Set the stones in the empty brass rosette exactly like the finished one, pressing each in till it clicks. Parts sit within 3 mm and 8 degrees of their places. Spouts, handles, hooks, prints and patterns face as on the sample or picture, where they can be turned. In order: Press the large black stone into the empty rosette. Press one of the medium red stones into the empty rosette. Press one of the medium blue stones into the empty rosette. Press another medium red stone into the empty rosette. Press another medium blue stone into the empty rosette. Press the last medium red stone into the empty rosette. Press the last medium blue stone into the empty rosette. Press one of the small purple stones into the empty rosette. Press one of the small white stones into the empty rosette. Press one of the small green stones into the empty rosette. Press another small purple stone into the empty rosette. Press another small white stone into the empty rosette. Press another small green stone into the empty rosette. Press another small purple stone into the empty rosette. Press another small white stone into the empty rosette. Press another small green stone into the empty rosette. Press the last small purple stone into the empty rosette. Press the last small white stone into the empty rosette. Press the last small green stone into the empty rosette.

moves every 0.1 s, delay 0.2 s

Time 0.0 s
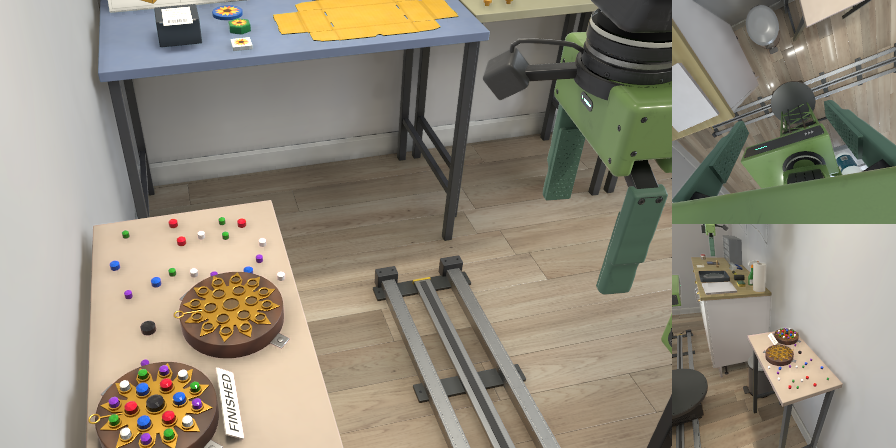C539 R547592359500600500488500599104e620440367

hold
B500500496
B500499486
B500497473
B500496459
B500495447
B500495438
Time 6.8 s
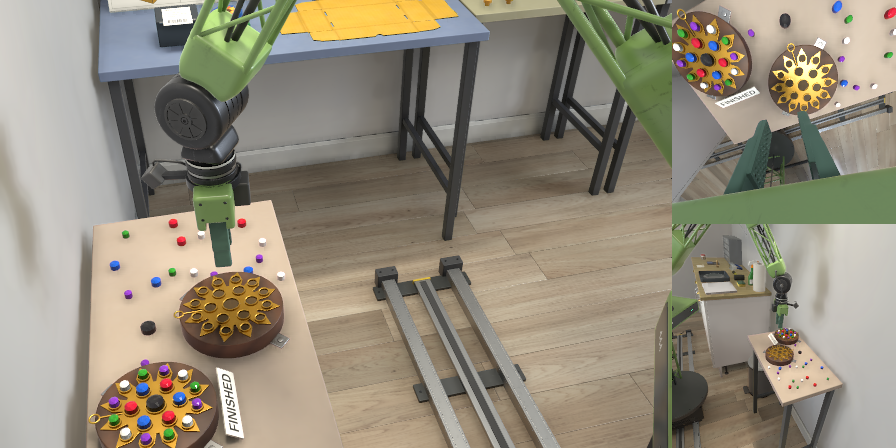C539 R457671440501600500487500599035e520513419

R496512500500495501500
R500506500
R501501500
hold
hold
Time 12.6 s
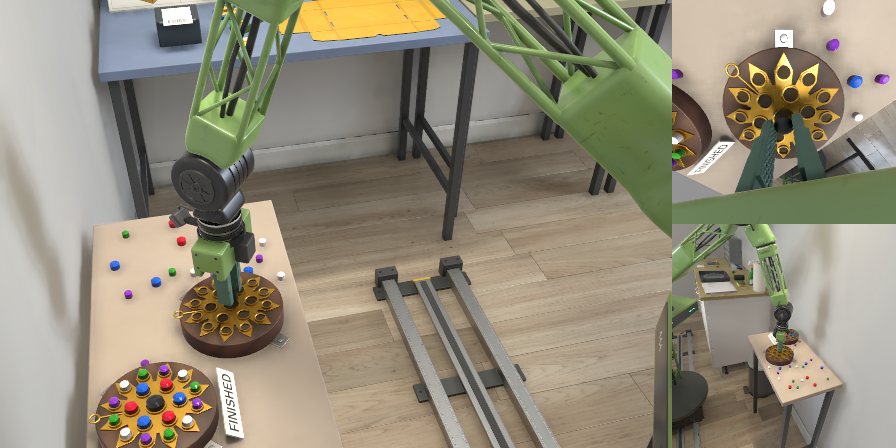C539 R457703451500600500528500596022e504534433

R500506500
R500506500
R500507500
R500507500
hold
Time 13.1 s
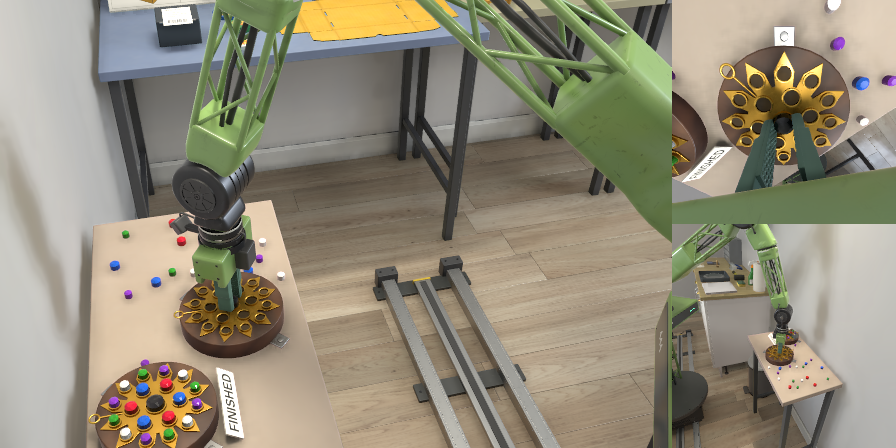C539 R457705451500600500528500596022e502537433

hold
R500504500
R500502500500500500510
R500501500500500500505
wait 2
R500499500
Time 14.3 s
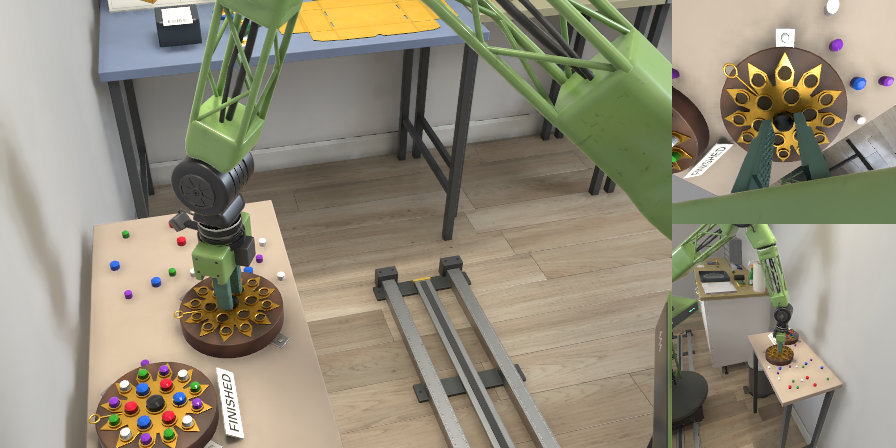C539 R457703451500600500527500596027e503535433

R476497538500497500500
R474507543500497500500
R474511543500497500500
R474513541500497500500
R474515541500497501500
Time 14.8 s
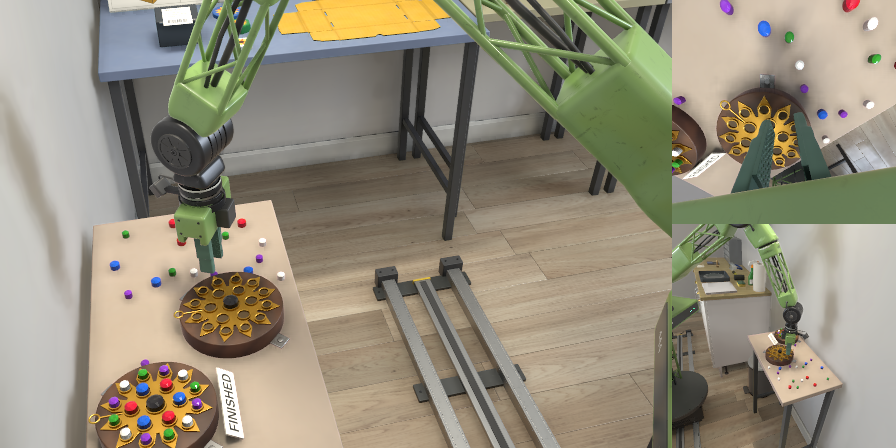C539 R449697465500600500522500598027e505537441

R475515542500497501500
R476515541501497500500
R479514534501496500500
R483511527
R489507518500498501500
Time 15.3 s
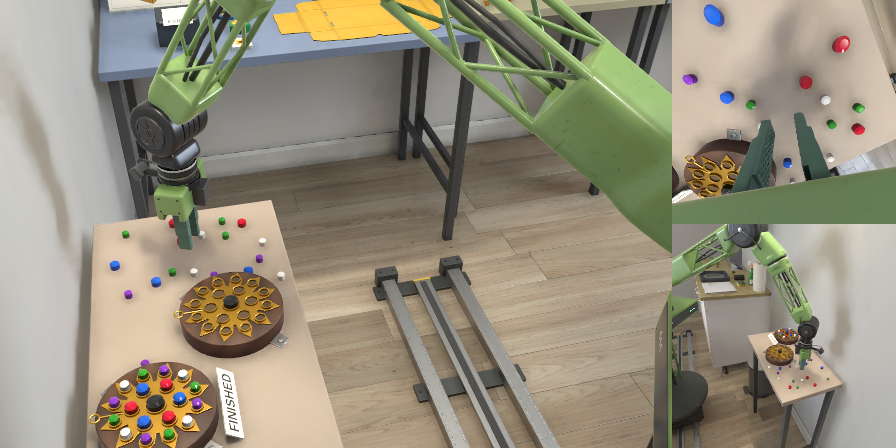C539 R434705489501600500515500599027e499553454

R493506510500497501500
hold
hold
hold
hold
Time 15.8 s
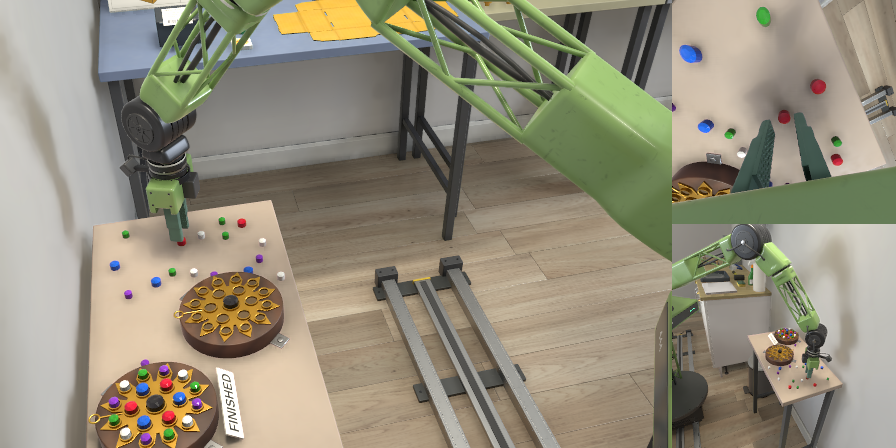C539 R429709498500600500510500599027e497561459

hold
R500508500
R500514501
R500514501
R500507500
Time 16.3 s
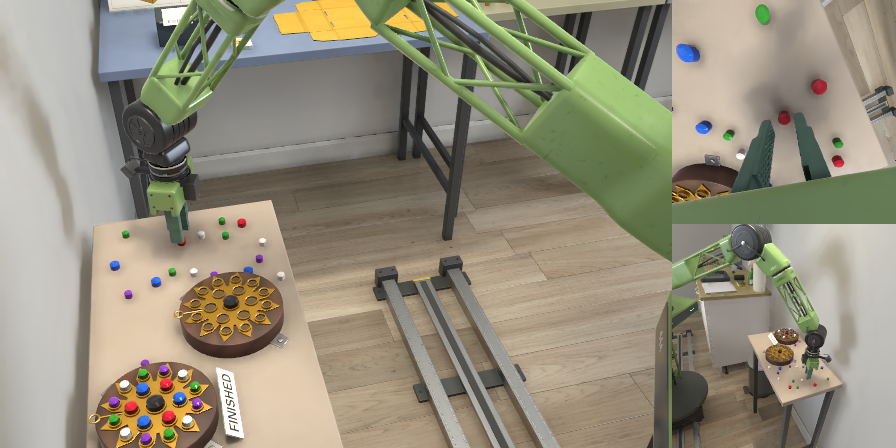C539 R429711498500600500510500599027e497561459

hold
R500501500
R500500500500500500473
R500500500
hold
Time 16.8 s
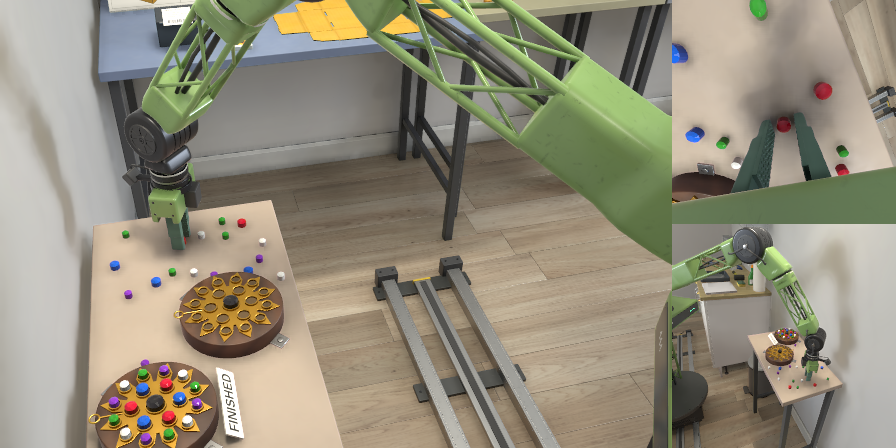C539 R429714498500600500510500599027e496564460

hold
hold
hold
R500499500
R500494500500496500500
R501488499500492500500
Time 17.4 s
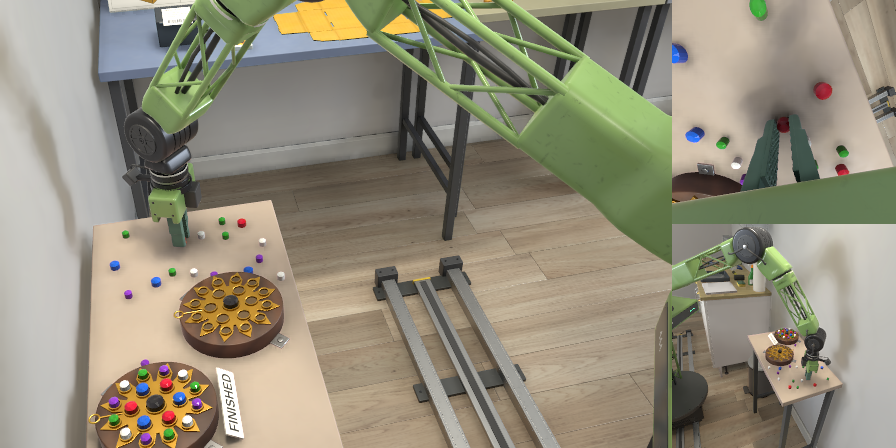C539 R429714498500600500510500599015e496564460

R506481493500489500500
R511478486500487500500
R518478477500486500500
R524481469500485499500
R527485465500485499500
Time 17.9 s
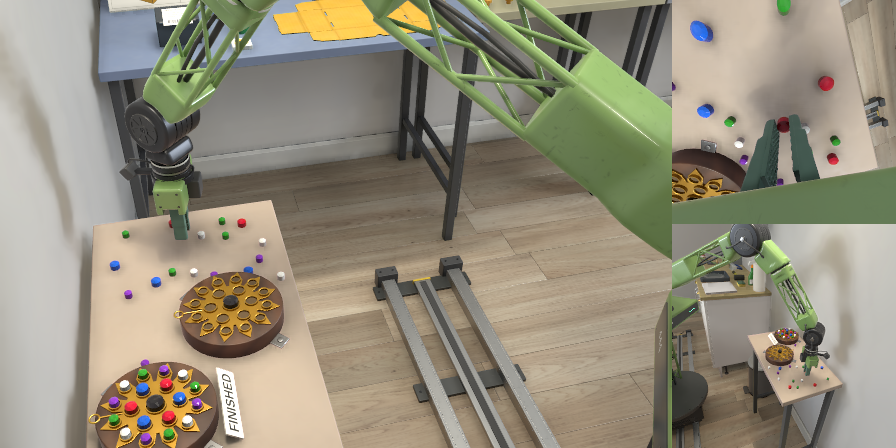C539 R431706495500600500495500600015e499557457

R528488464500486500500
R529491464500486500500
R529492464500486499500
R528494464499486499500
R528498465499486500500
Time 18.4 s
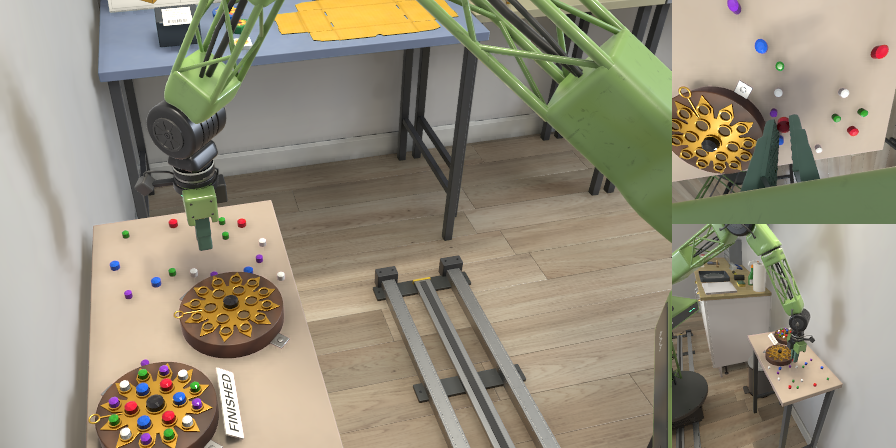C539 R445699477499600501469499595015e505541447

R524502470500486500500
R518506477500486499500
R510508487499488499500
R504507494499490500500
R502505498500494500500
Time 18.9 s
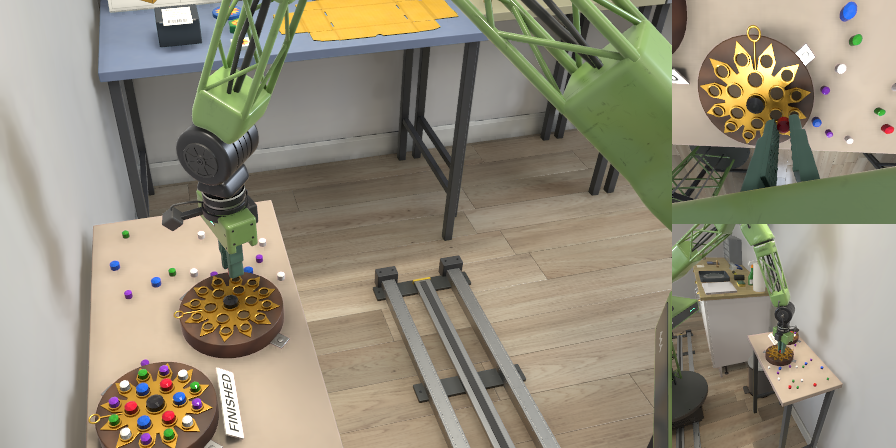C539 R458699460500600500445500583015e507533438

hold
hold
hold
R499504500
R499508500
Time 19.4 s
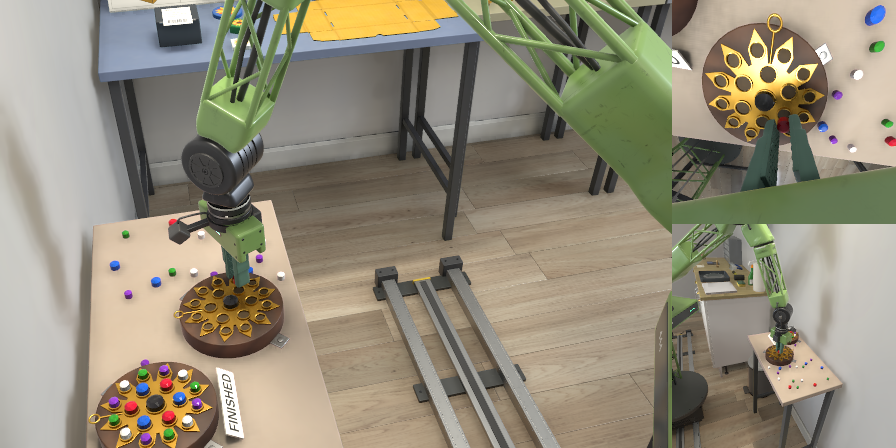C539 R460701459500600500437500578015e507534438

R500510500
R500509500
R500507500
R500506500
R500505500
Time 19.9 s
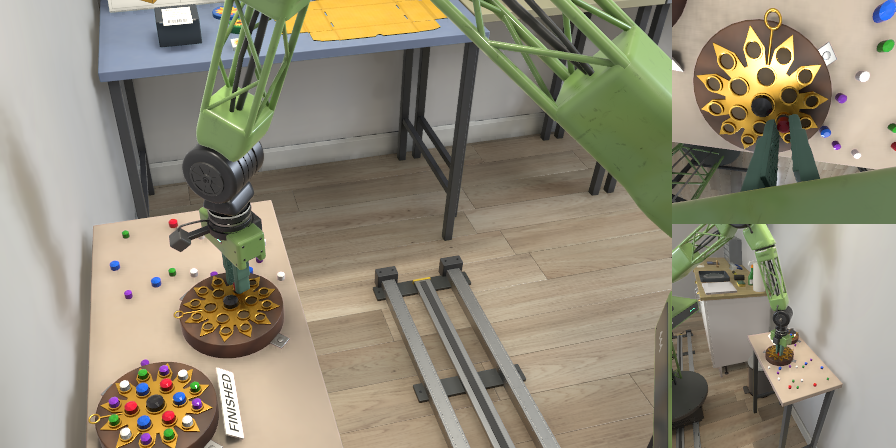C539 R459705459500600500437500578015e505536439

R500507500
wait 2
R500504500
R500502500500500500510
R500501500500500500505
hold
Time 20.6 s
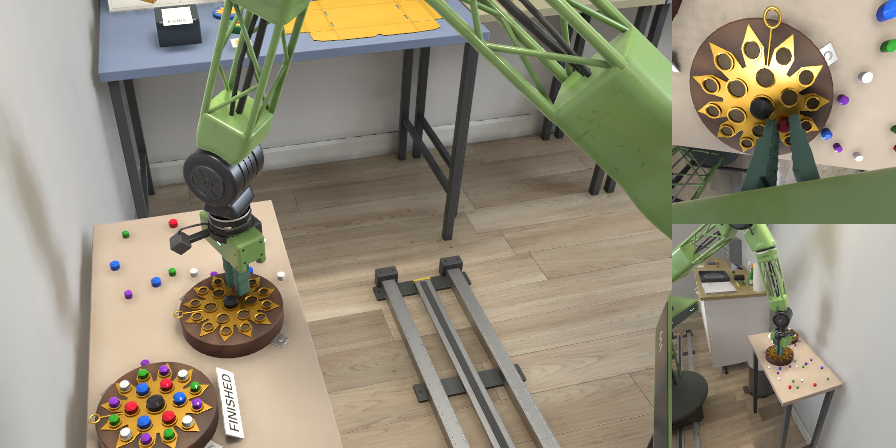C539 R459706459500600500437500578015e504537439

hold
R500498500
R500494500
R499487501500501500508
R494480502500504500500
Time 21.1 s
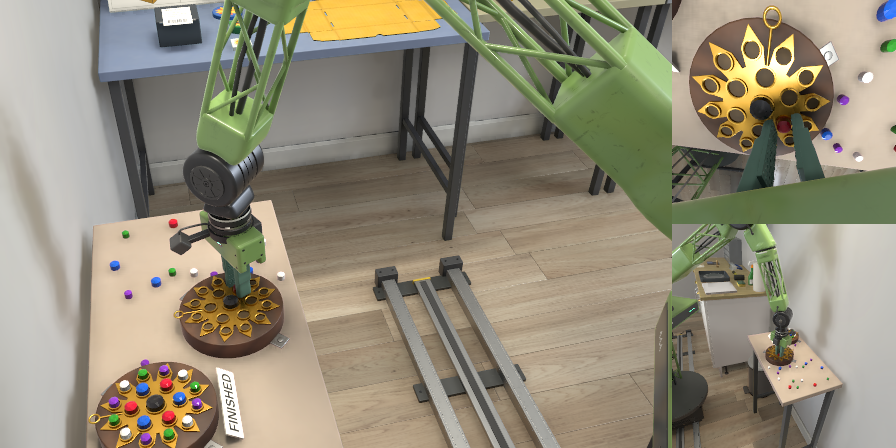C539 R459706459500600500437500578020e504537439

R486477505500508500500
R473485509500512500500
R461496513500514500500
R456508514500515500500
R457513514500516500500
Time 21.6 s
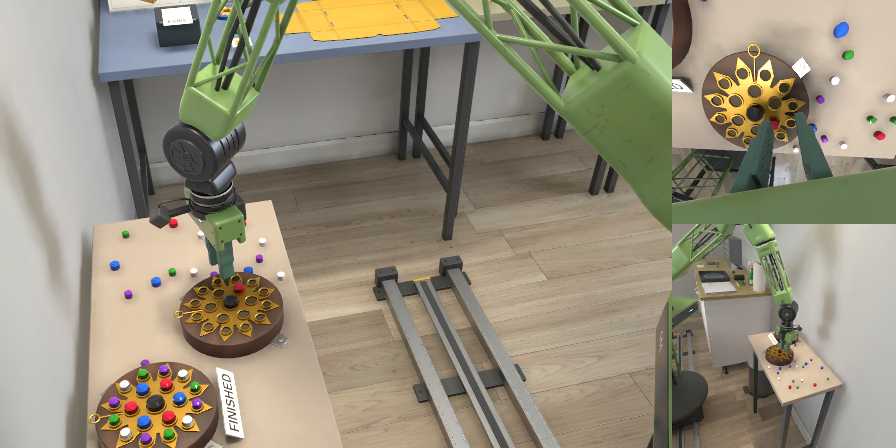C539 R451697462500600500449500586028e507534438

R458516514500516500500
R459518514500515501500
R466517512500515501500
R474514509500515501500
R484511505501513500500
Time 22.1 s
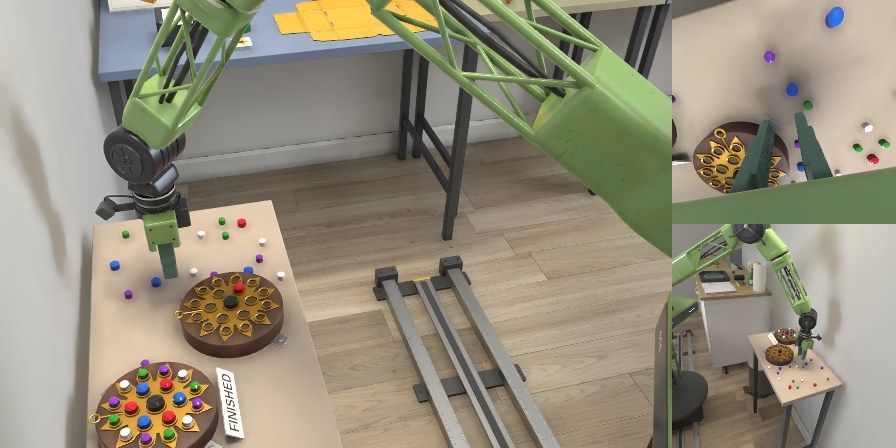C539 R429704469500600500475500597028e496549441

R492509502501510500500
R497504501500506501500
hold
hold
hold
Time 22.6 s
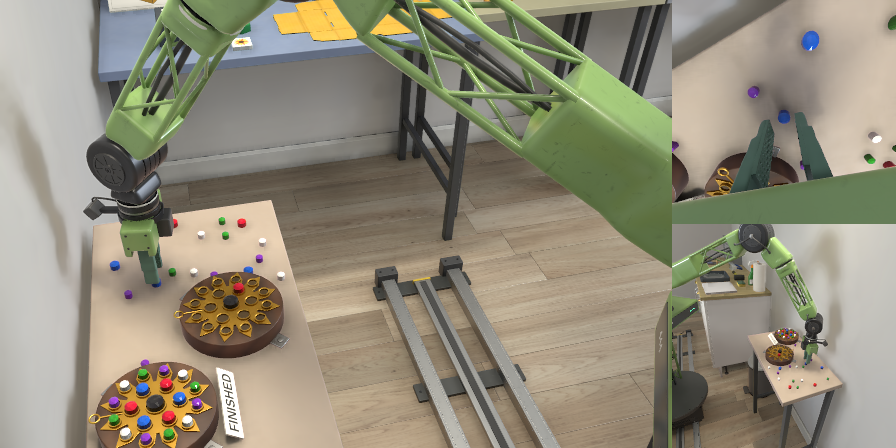C539 R422709471500600500493500600028e491557442

R500508500
R500515500
R500514500
R500507500
hold
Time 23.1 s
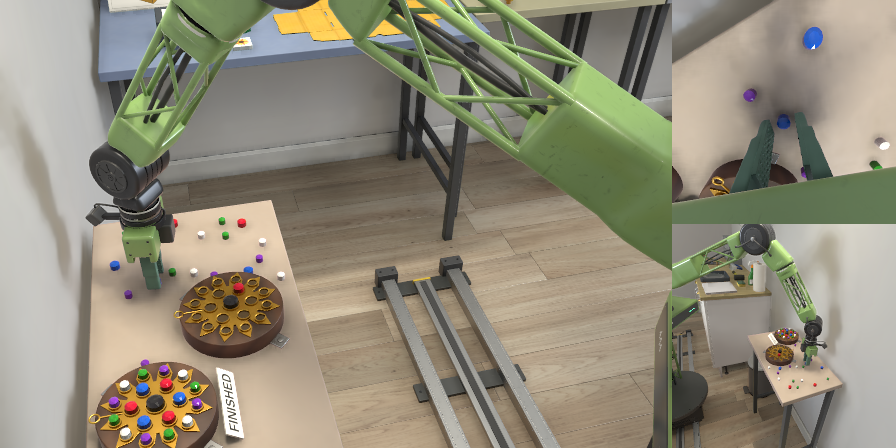C539 R423713471500600500493500600028e490559443

hold
R500500500500500500472
hold
hold
hold
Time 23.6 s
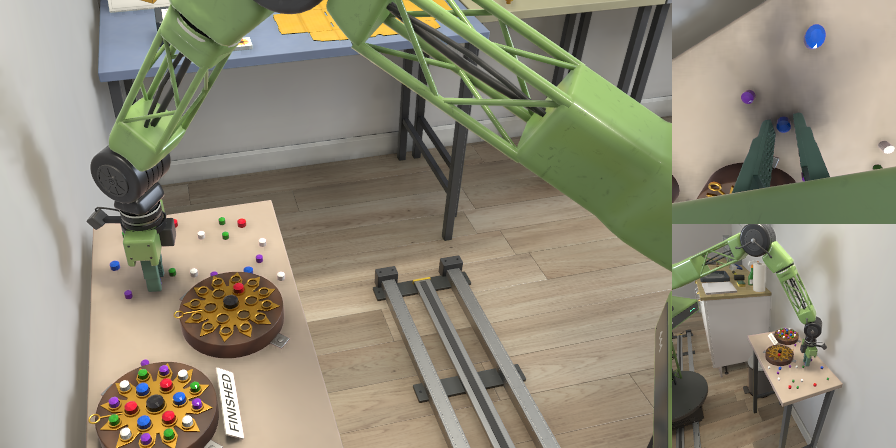C539 R423714471500600500493500600020e489560443

hold
hold
R500498500
R500493500
R501486499
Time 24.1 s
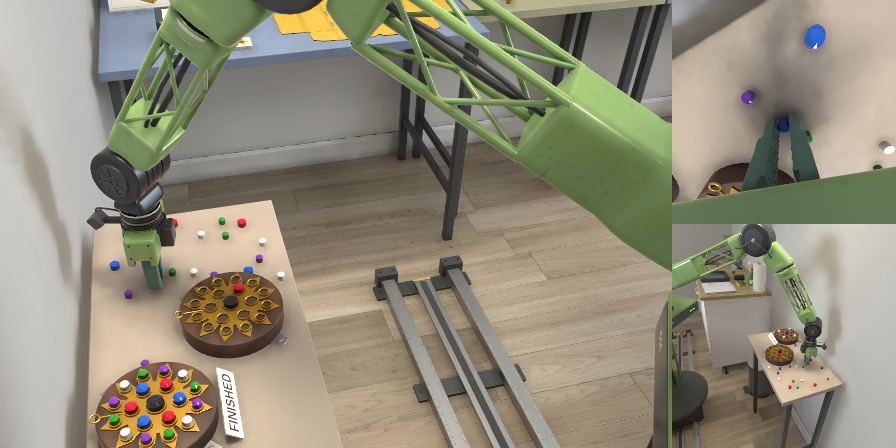C539 R422714471500600500493500600015e489560443

R509479496
R519475492
R532476487500503500500
R542481482500506499500
R548486480500509499500
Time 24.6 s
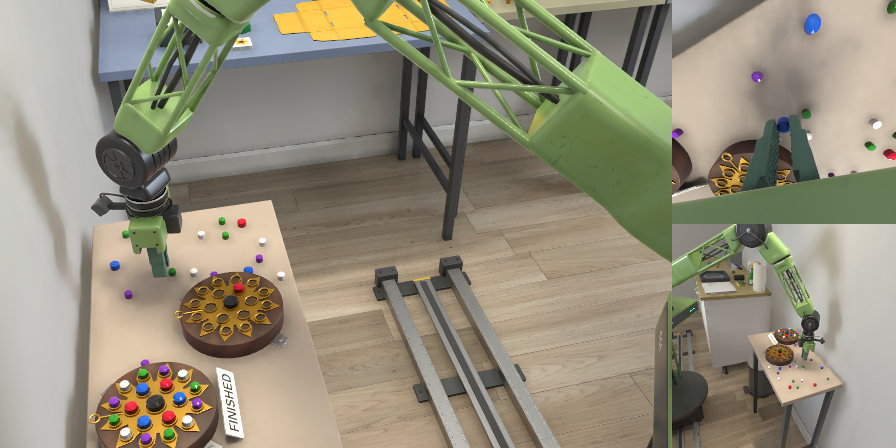C539 R428704469499600500494500600015e494552441

R549488479500510499500
R549491479499511499500
R548494480499511499500
R541500483500511500500
R532505487500510500500
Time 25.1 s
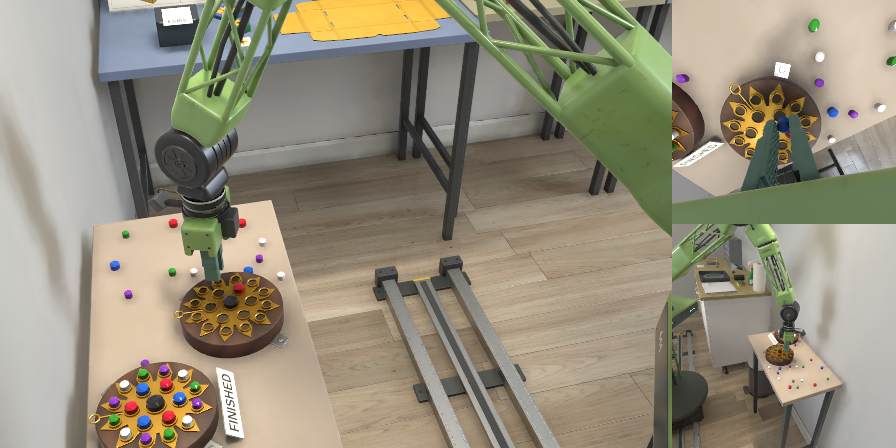C539 R453697458500600500511500599015e505535436

R518509492500509499500
R508509497500508499500
hold
R501502500
hold
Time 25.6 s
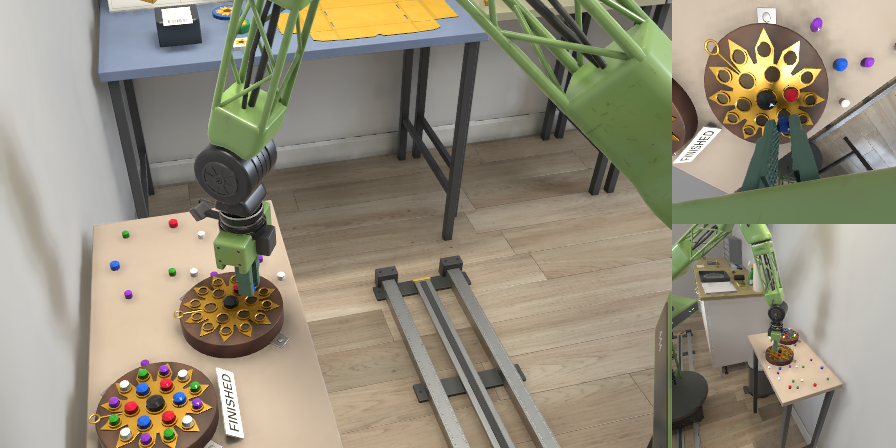C539 R465700453500600500527500596015e508531435

hold
R500504500
R500508500
R499510500
R499508500
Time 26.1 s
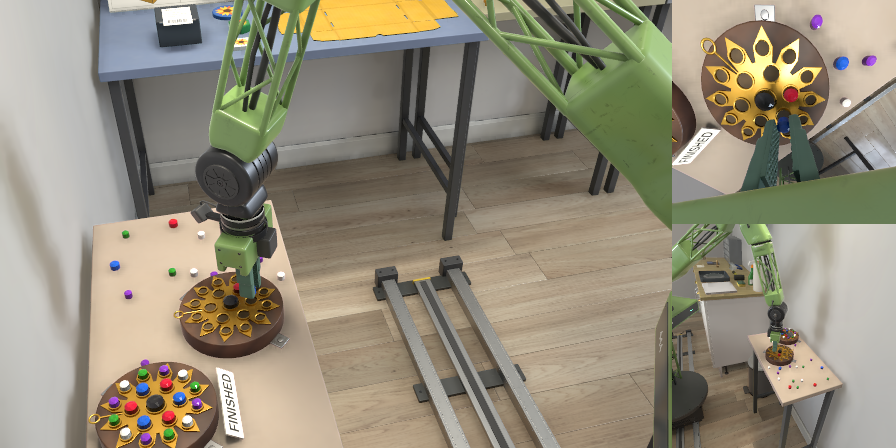C539 R465702453500600500528500596015e507532435

R500506500
R500506500
R500506500
R500507500
R500507500
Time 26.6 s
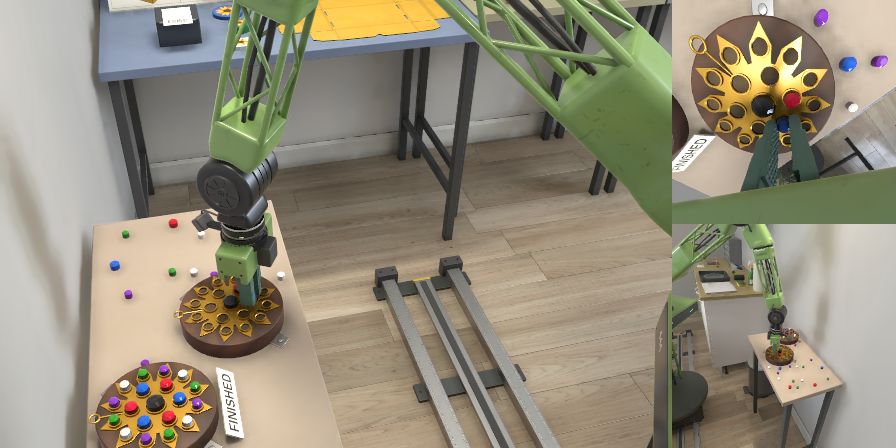C539 R465705453500600500527500596015e505535436

hold
hold
R500504500
R500502500500500500510
R500501500500500500505
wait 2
R500499500
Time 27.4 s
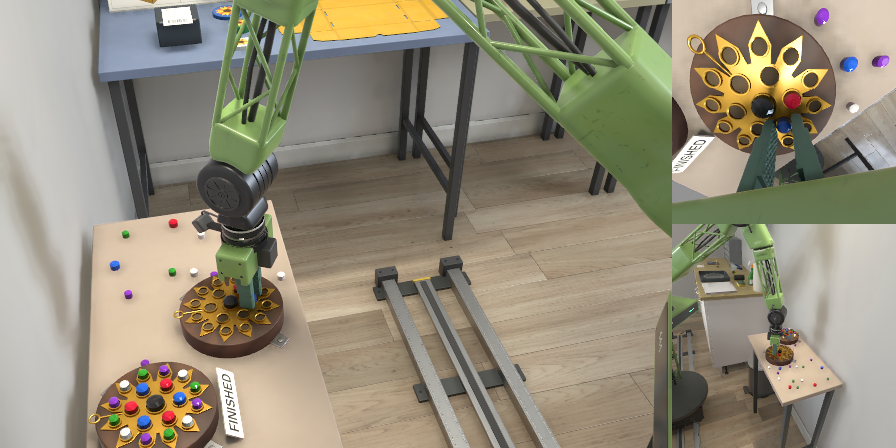C539 R465706453500600500527500596020e505535436

R500493500
R500486501500501500508
R498478510500502500500
R496476521500504500500
R494485536499506500500
R492497546500507500500
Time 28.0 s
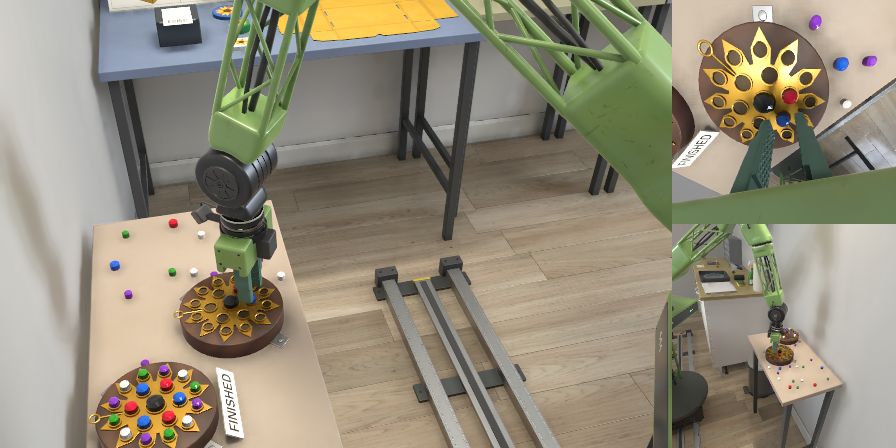C539 R465701454500600500529500596028e508532436

R490507552500507500500
R490511552500507500500
R490513552500508500500
R491514552500508500500
R491514552501507501500
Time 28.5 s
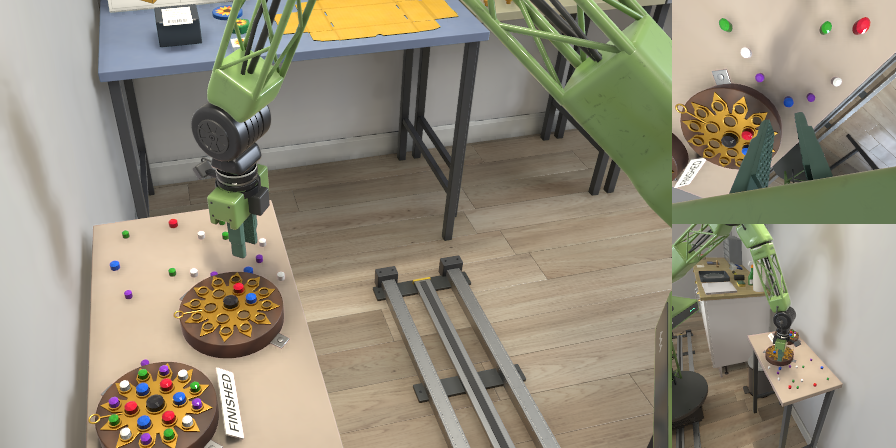C539 R460699478500600500540500592028e511536450

R491515550501507500500
R492513542501507500500
R494510534500507500500
R496507522500507501500
R497506513501505501500
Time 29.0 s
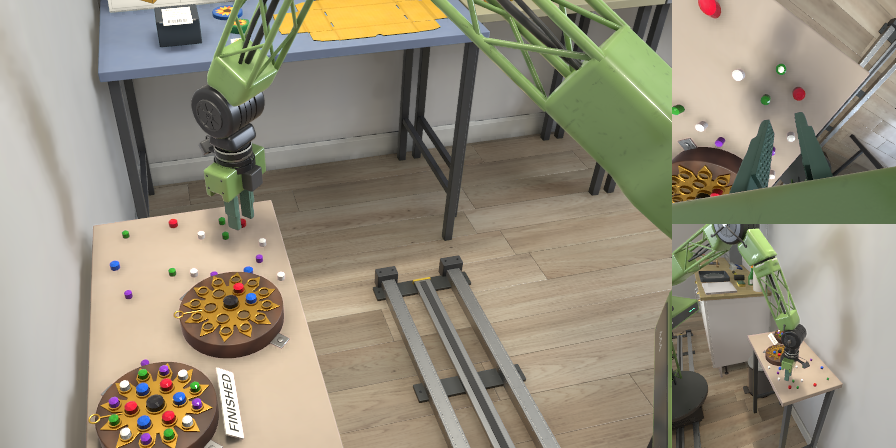C539 R456706505501600500553500585028e510549466

R499502505501503500500
hold
R500500500500500500500
hold
hold
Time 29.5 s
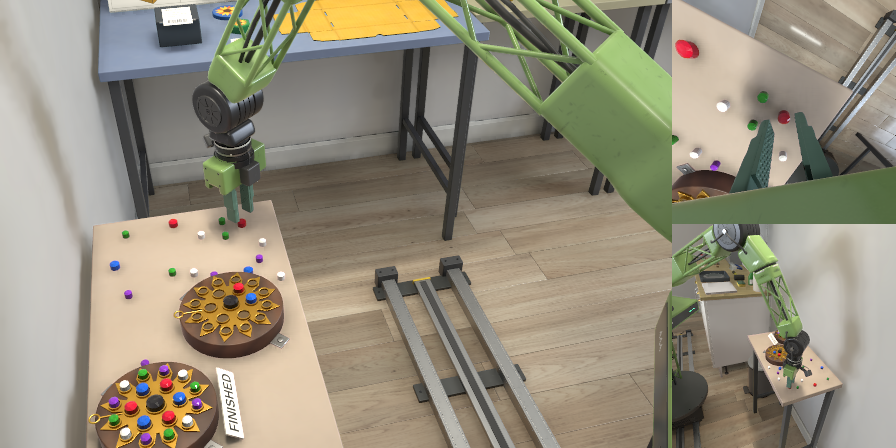C539 R455709511500600500559500581028e510552471

R500508499
R500515499
R500514500
R500507500
hold
hold
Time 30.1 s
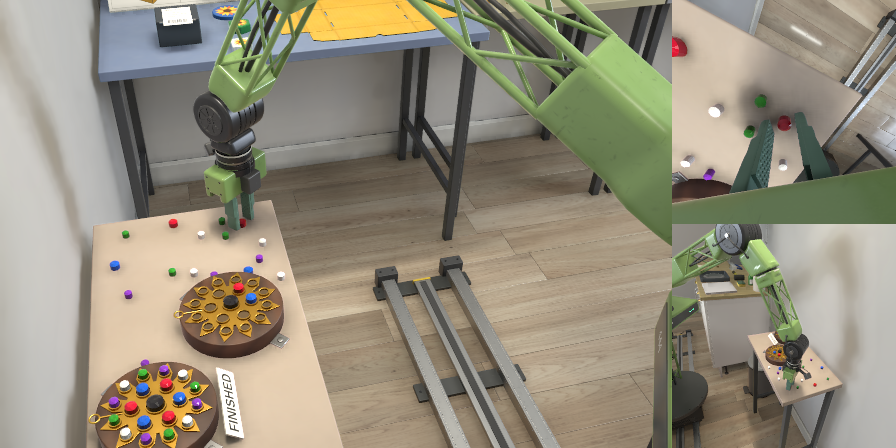C539 R455713511500600500559500581028e509556472

R500500500500500500472
hold
hold
hold
hold
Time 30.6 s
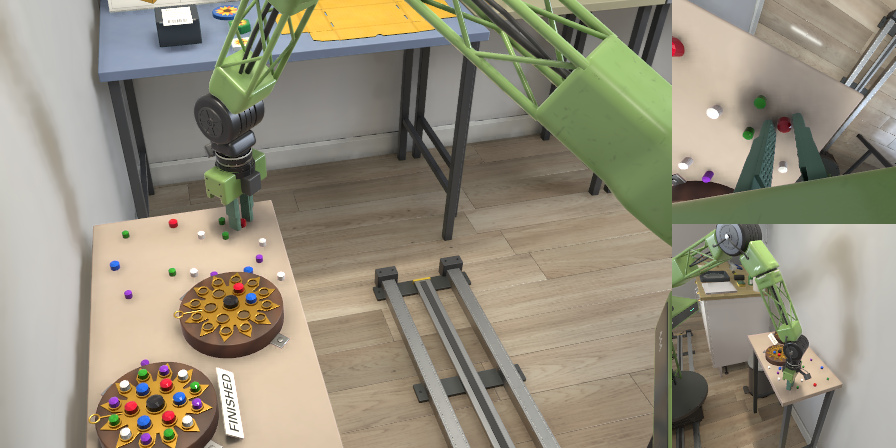C539 R455714511500600500559500581023e508556472

hold
R500499500
R500493500500502500500
R500486498500505500500
R502480490500507500500
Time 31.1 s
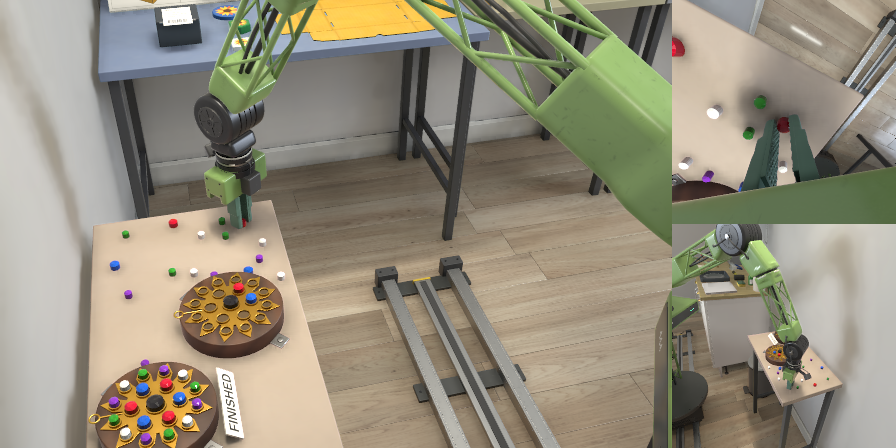C539 R455713511500600500559500581015e509556472

R503477479500508500500
R504479465500508500500
R506483456500508500500
R506489451500508500500
R507491450499509500500
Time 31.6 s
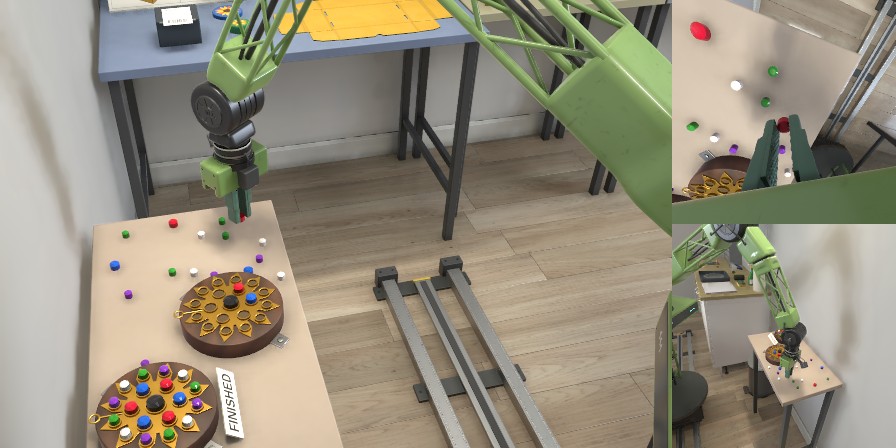C539 R456703500500600500570500572015e511546465

R506492450499509499500
R506492450500508499500
R506493450500508500500
R507494449500508500500
R506496450499508500500
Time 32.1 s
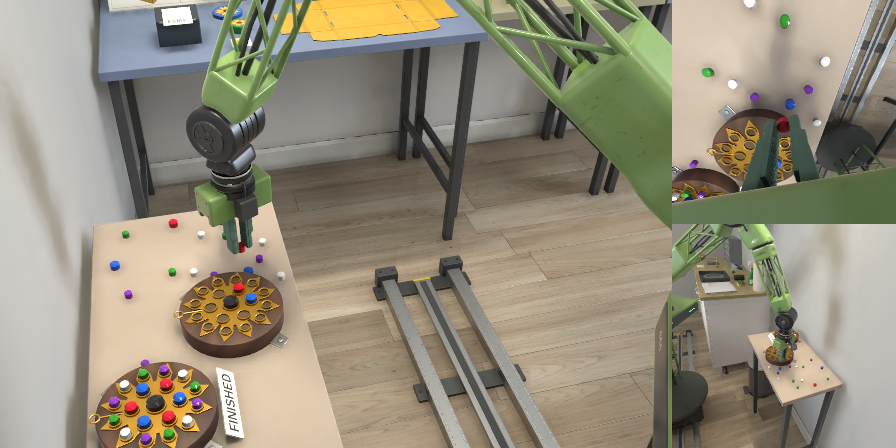C539 R459698473500600501580500560015e510535448

R505498451499508500500
R506503459499509500500
R504507468500509500500
R502509482500507499500
R501508492500505500500
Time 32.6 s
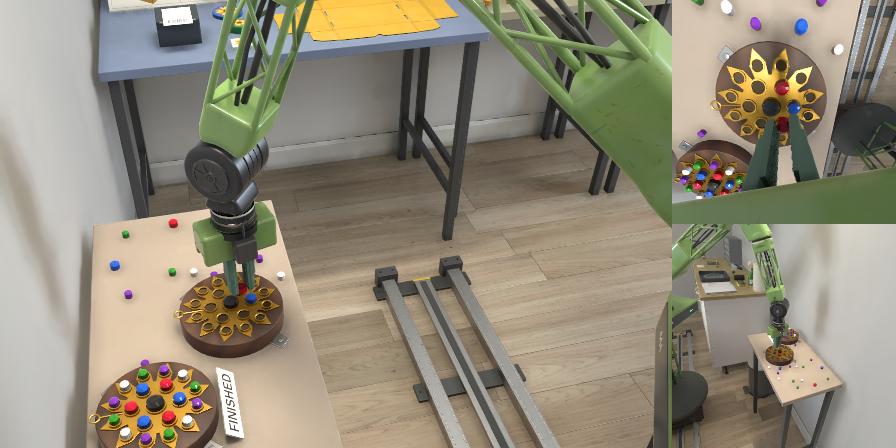C539 R462698449500600500589500546015e508529432

R500505498499503500500
R500502499
hold
hold
R500504500
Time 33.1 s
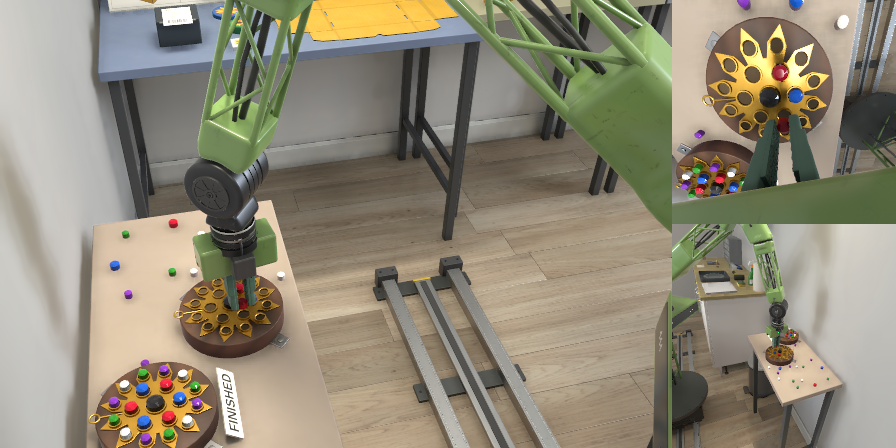C539 R463701445500600500592500540015e506531429

R500508500
R500510500
R500508500
R500506500
R500506500
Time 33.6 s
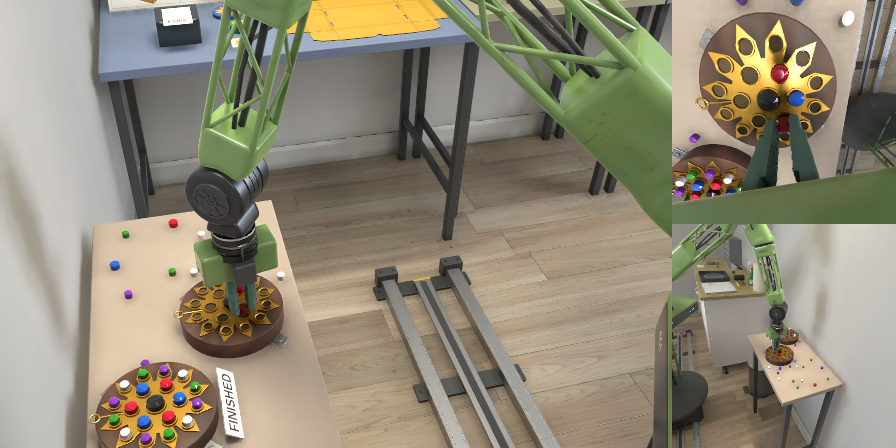C539 R463704445500600500591500540015e504533430

R500507500
R500507500
R500506500
hold
hold
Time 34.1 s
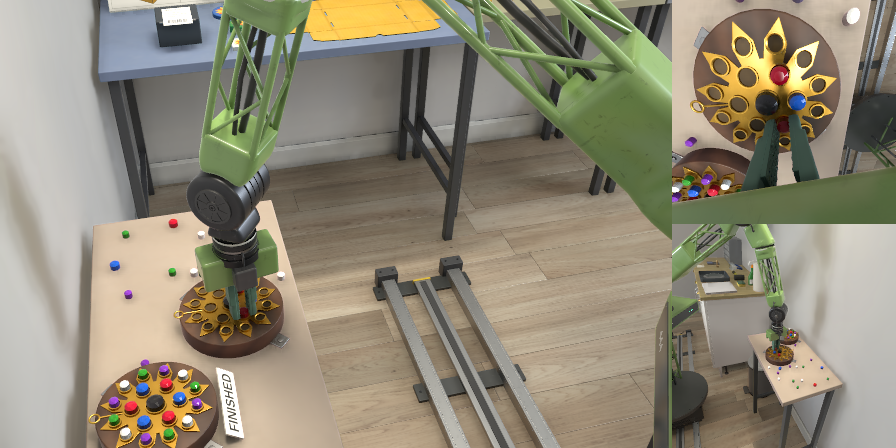C539 R463706445500600500591500540015e502535431

R500504500
R500501500500500500510
R500501500501500500506
hold
R500500499500500500500
R500499500
R500494500
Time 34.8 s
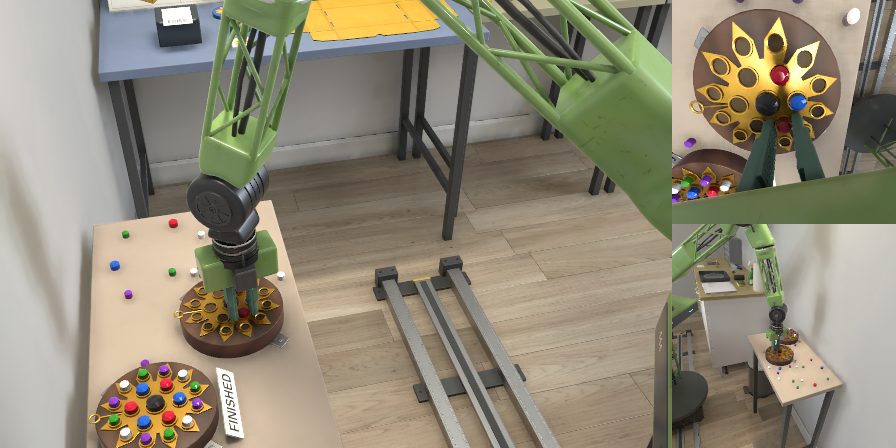C539 R463706445500600500591500540021e502535430

R500487501500500500505
R500478507
R499474516
R498483530
R497497543
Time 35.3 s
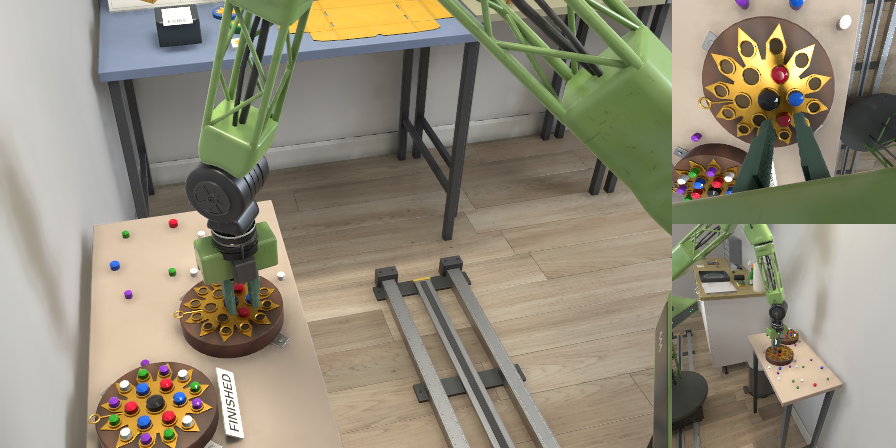C539 R463701446500600500591500541026e506531430

R497509549
R498513548
R498514541
R498511532
R499508520
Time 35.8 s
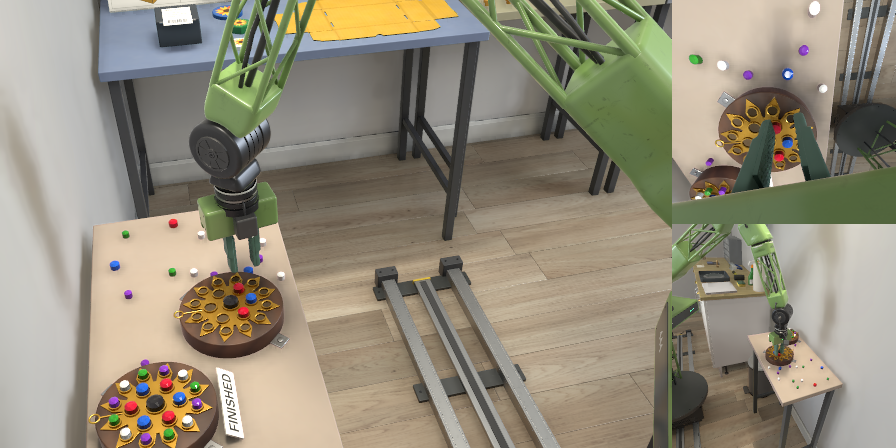C539 R462699467500600500591500541026e509534444

R499506511
R500503504
R500501501
hold
hold
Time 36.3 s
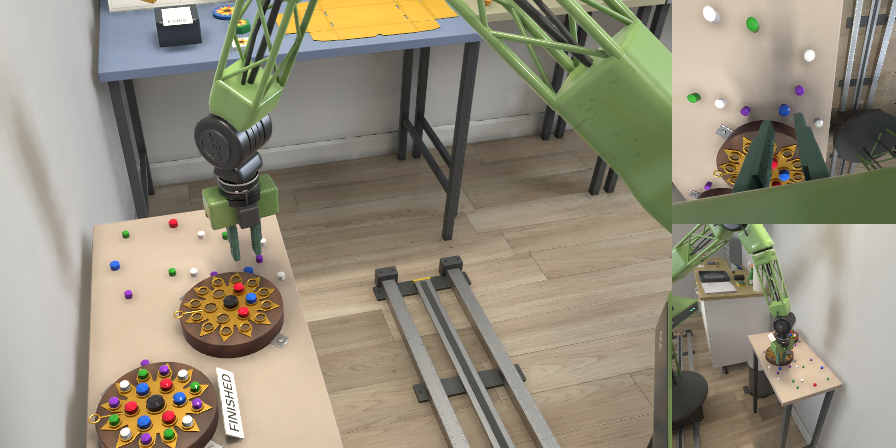C539 R461703478500600500591500541026e509538451

R500505500
R500510500
R500517500
R500520500
R500518500
R500513500
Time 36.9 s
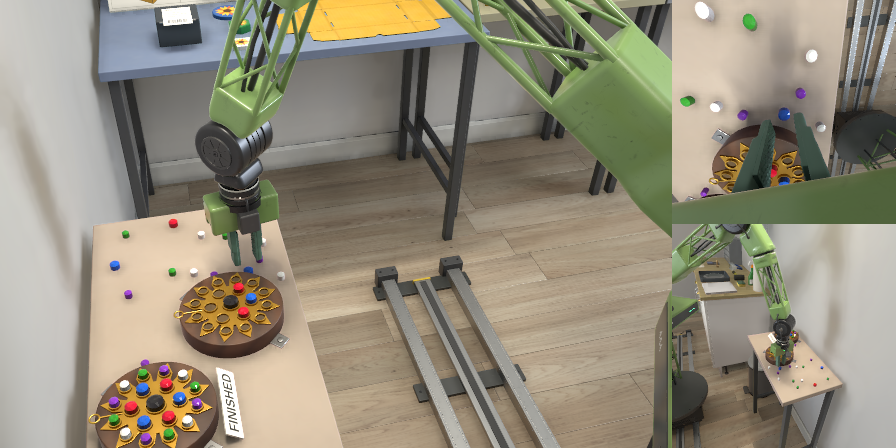C539 R461707478500600500591500541026e507541452

R500508500
R500504500
hold
R500500500500500500474
R500500500
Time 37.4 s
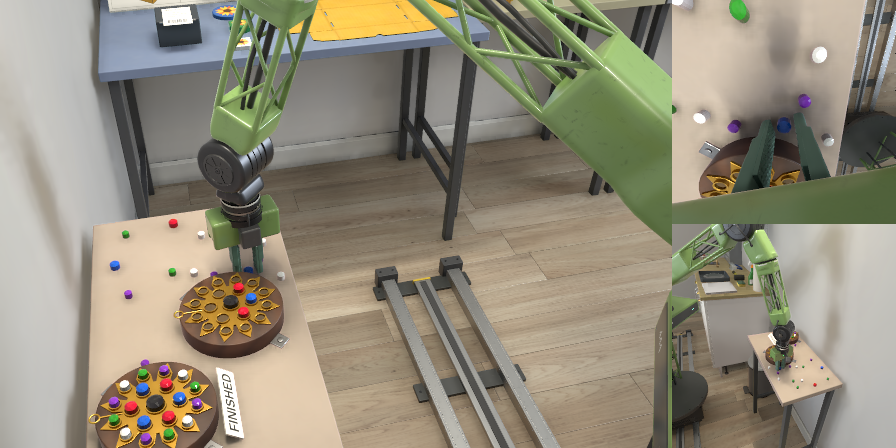C539 R461714478500600500591500541026e504546454

hold
hold
hold
hold
R500499500
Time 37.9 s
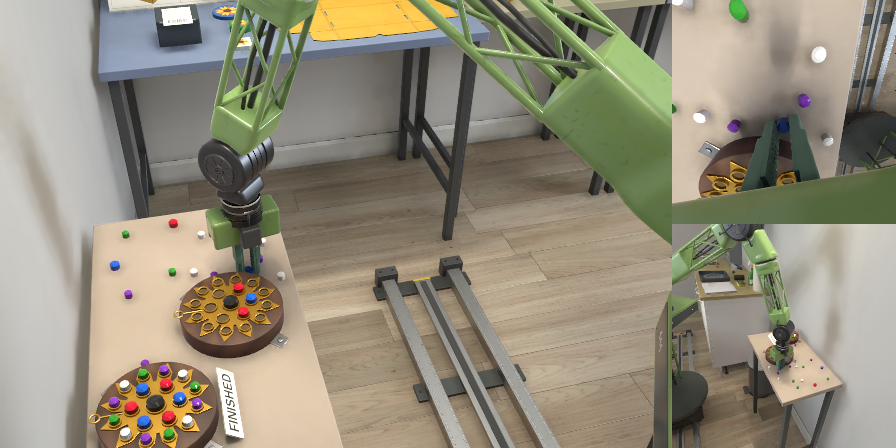C539 R461714478500600500591500541015e504546454

R500494500500501500500
R500487500500502500500
R500476499500503500500
R499470497500504500500
R497470483500504500500
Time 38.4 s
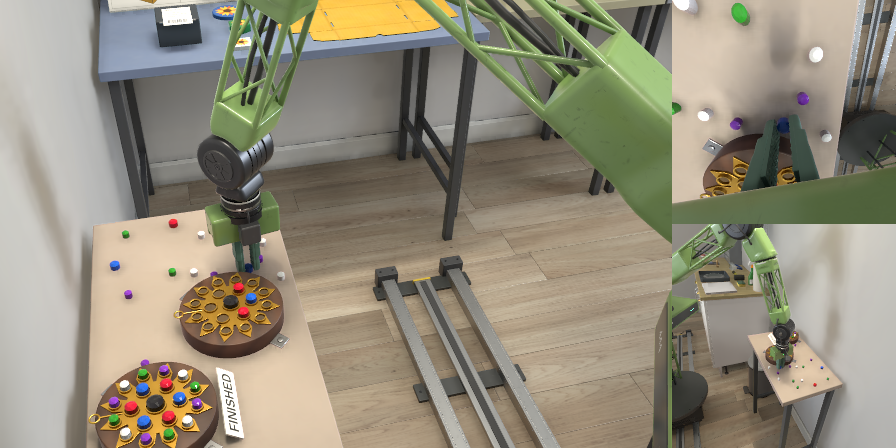C539 R461711478500600500592500539015e505544453

R495476468500504500500
R493483458500504500500
R492489455500503500500
R492495454499503500500
R492499455499504500500
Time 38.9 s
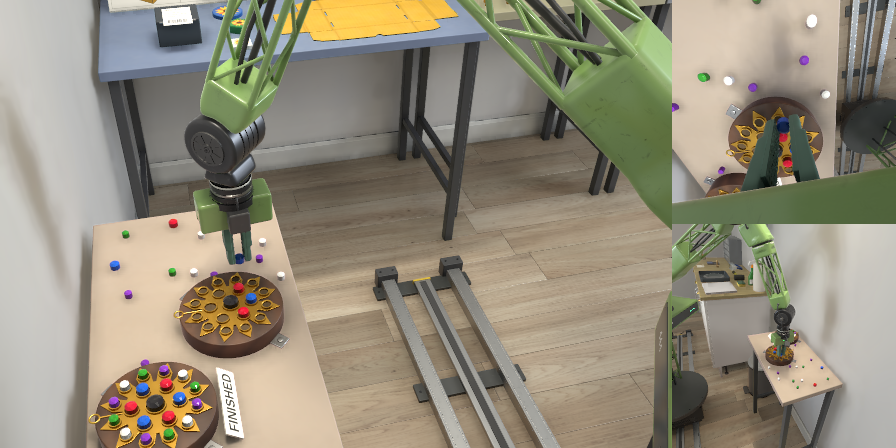C539 R459698466500600500595500532015e509533442

R493505462500504500500
R495510471500503500500
R497511484500503500500
R499508494500503500500
R500504499
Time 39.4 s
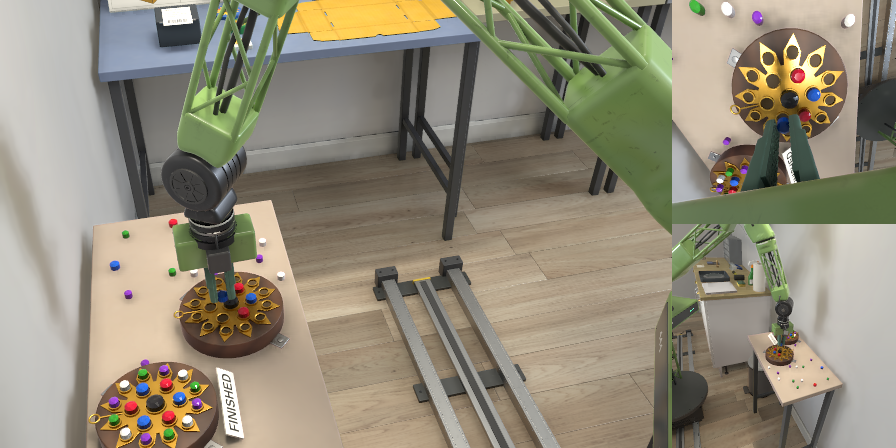C539 R455698445500600500596500526015e504532427

hold
R500500500
hold
R500501500
R500504500
R500508500
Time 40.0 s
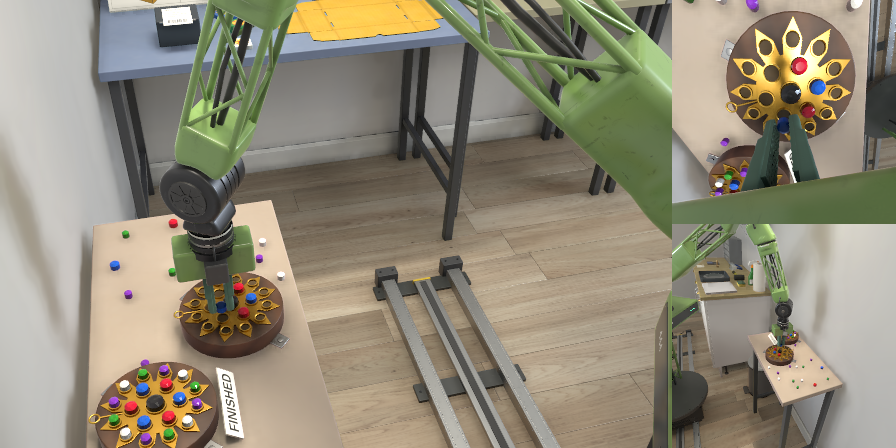C539 R455701443500600500597500524015e503533427

R500510500
R500509500
R500507500
R500505500
R500506500
